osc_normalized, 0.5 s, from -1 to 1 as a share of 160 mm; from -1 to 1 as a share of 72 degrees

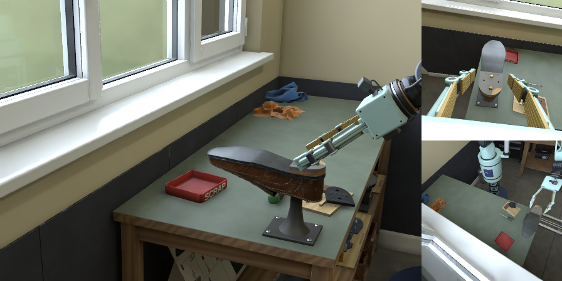R 609 597 994, 74 -21 -63, -27 -96 0, 102. Base. Camera 692 1876 1429, 12 -94 -31, -99 -13 2

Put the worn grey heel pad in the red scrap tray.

[0.010, -0.001, -0.025, -0.001, 0.000, 0.006, 0.29, 0.000, 0.000, 0.000]
